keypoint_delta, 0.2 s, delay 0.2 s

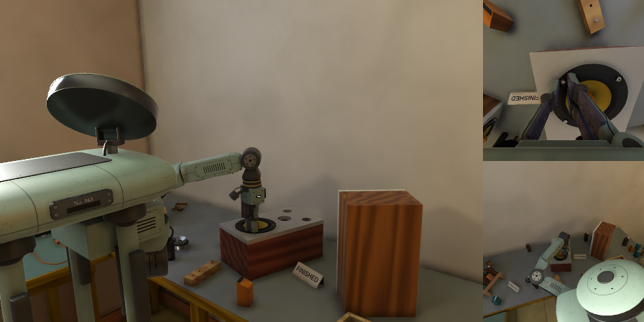R 25 528 1358, 0 100 0, -47 0 88, 13. Base. Camera 701, -1 21 98, 100 3 0

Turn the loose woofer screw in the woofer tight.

R496500503516500525482500477 B500500500
